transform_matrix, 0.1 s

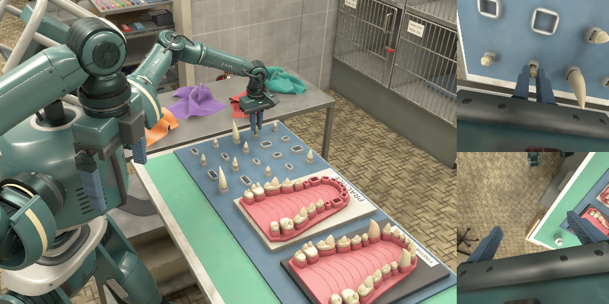R 299 -186 477, 0 0 -100, 0 100 0, 110. L 242 697 49, 0 1 -100, -69 -73 -1, 12. Base. Camera 654 -656 910, -29 77 -57, 94 35 -1
right matrix: -1.000 0.000 0.000 0.299 0.000 1.000 0.000 -0.186 0.000 0.000 -1.000 0.477; gripper: 0.110
left matrix: 0.727 -0.687 0.002 0.242 -0.687 -0.726 0.010 0.697 -0.005 -0.009 -1.000 0.049; gripper: 0.012
base: 0.000 0.000 0.000

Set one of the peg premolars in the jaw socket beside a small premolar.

left matrix: 0.744 -0.668 0.002 0.247 -0.668 -0.744 0.010 0.692 -0.005 -0.009 -1.000 0.084; gripper: 0.000
